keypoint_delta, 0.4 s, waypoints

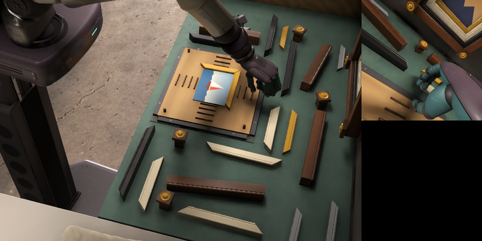R 235 982 976, 2 100 -2, 96 -3 -27, 28, tips 15 25 124, 23 69 125, 6 68 125, -10 41 65, -22 40 58. Base. Camera 1043, 0 75 66, 100 0 0

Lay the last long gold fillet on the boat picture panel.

R565505401502502502510499497t500500500i500499500m500501500r500500501l500500501
